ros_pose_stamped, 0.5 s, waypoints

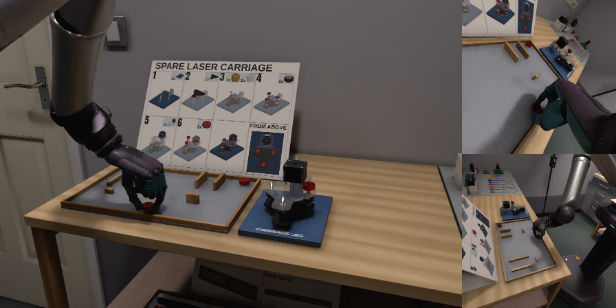R 538 6 26, 0 0 -100, 52 -86 0, 9, tips 15 30 124, 16 64 125, 7 44 65, -9 41 57, -21 41 52. Camera -26 -503 388, 83 46 -33, 48 -88 -2
pose: {position: {x: 0.5379, y: 0.0061, z: 0.0259}, orientation: {x: 0.963, y: 0.268, z: 0.000, w: 0.001}}
gripper: {position: 0.0091}
thumb: {thumb_x: 0.0154, thumb_y: 0.0302, thumb_z: 0.1239}
index: {index_x: 0.0157, index_y: 0.0645, index_z: 0.1249}
middle: {middle_x: 0.0066, middle_y: 0.0440, middle_z: 0.0648}
ring: {ring_x: -0.0095, ring_y: 0.0408, ring_z: 0.0573}
little: {little_x: -0.0213, little_y: 0.0405, little_z: 0.0521}

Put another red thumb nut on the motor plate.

pose: {position: {x: 0.5381, y: 0.0059, z: 0.0560}, orientation: {x: 0.963, y: 0.268, z: 0.001, w: 0.001}}
gripper: {position: 0.0000}
thumb: {thumb_x: 0.0163, thumb_y: 0.0410, thumb_z: 0.1211}
index: {index_x: 0.0174, index_y: 0.0540, index_z: 0.1221}
middle: {middle_x: 0.0066, middle_y: 0.0450, middle_z: 0.0629}
ring: {ring_x: -0.0105, ring_y: 0.0417, ring_z: 0.0566}
little: {little_x: -0.0214, little_y: 0.0418, little_z: 0.0505}
